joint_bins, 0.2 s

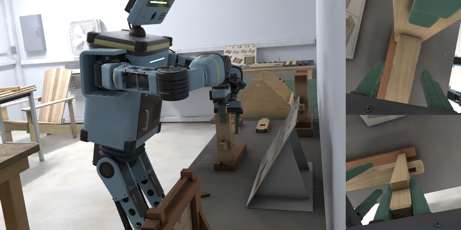R joints 98 31 -85 111 -94 94 -99, 412 -100 199, 1 0 -100, -2 -100 0, 22. L joints 86 23 -86 104 78 -70 -11, 411 -25 129, 0 -38 -93, -100 1 0, 60. Torso joints 492. Base. Camera 739 -1560 561, -33 92 -22, 94 32 -9

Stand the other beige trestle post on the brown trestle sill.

128 128 128 128 128 128 128 23 131 140 133 135 137 127 140 185 128 128 128 128
